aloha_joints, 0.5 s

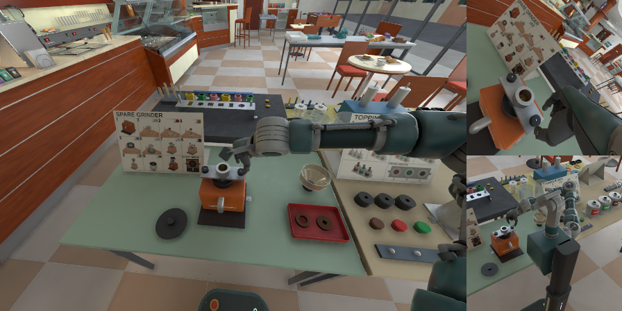R joints 108 37 -108 122 64 -57 66, 482 14 228, -1 0 -100, 87 49 0, 22, tips 14 21 124, 15 72 125, 6 44 74, -10 40 66, -21 39 60. Torso joints 695. Base. Head 6 46. Camera 134 5 637, 69 7 -72, 10 -99 0
[1.884, 0.646, -1.890, 2.127, 1.122, -0.991, 1.154, 0.23, 0.014, 0.021, 0.124, 0.015, 0.072, 0.125, 0.006, 0.044, 0.074, -0.010, 0.040, 0.066, -0.021, 0.039, 0.060, 0.695, 0.000, 0.000, 0.000, 0.100, 0.801]

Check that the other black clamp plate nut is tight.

[1.864, 0.648, -1.898, 2.126, 1.094, -0.985, 1.162, 0.22, 0.014, 0.021, 0.125, 0.015, 0.073, 0.125, 0.006, 0.043, 0.074, -0.010, 0.041, 0.065, -0.021, 0.039, 0.060, 0.695, 0.000, 0.000, 0.000, 0.100, 0.801]
